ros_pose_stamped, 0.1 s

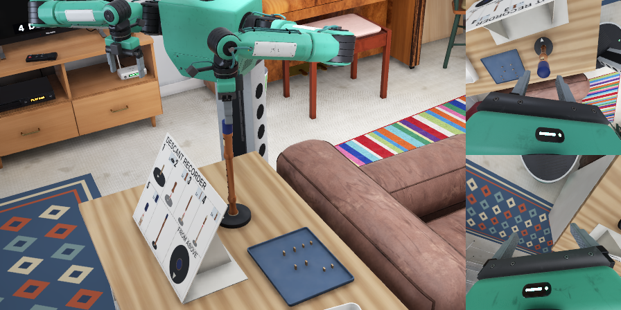R 405 -129 324, 0 0 -100, 0 100 0, 110. L 594 378 361, 1 0 -100, -87 -50 -1, 54. Base. Camera 1870 1169 1180, -72 -44 -54, -49 87 -6
right_pose: {position: {x: 0.4048, y: -0.1293, z: 0.3237}, orientation: {x: 0.000, y: -1.000, z: 0.000, w: 0.001}}
right_gripper: {position: 0.1100}
left_pose: {position: {x: 0.5940, y: 0.3777, z: 0.3611}, orientation: {x: -0.865, y: 0.502, z: -0.006, w: 0.001}}
left_gripper: {position: 0.0542}
base: {forward: 0.0000, left: 0.0000, turn_left: 0.000}

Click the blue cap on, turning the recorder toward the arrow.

right_pose: {position: {x: 0.4036, y: -0.1286, z: 0.3243}, orientation: {x: 0.000, y: -1.000, z: 0.000, w: 0.000}}
left_pose: {position: {x: 0.5567, y: 0.4023, z: 0.3712}, orientation: {x: -0.865, y: 0.502, z: -0.016, w: -0.002}}
